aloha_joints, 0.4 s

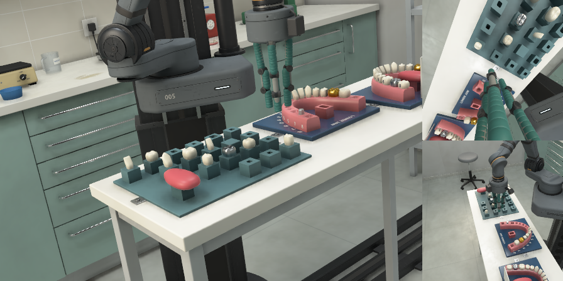R joints 41 -101 22 105 -17 63 30, 349 197 67, -1 0 -100, 23 -97 0, 30. Torso joints 752. Base. Camera 1458 -62 390, -94 9 -32, 14 98 -14
[0.717, -1.767, 0.376, 1.828, -0.293, 1.107, 0.517, 0.24, 0.752, 0.000, 0.000, 0.000]

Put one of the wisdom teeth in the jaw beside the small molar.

[0.795, -1.637, 0.346, 1.889, -0.288, 1.075, 0.034, 0.24, 0.752, 0.000, 0.000, 0.000]
